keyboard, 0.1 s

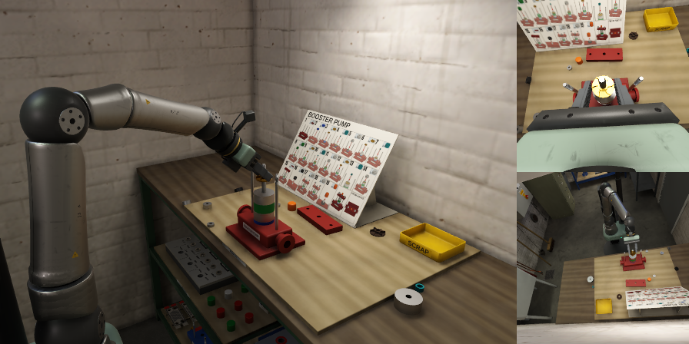R 7 388 1017, 60 71 37, 52 0 -85, 42. Base. Camera 597, 0 35 94, 100 1 0

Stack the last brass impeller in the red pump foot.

> f10 x2
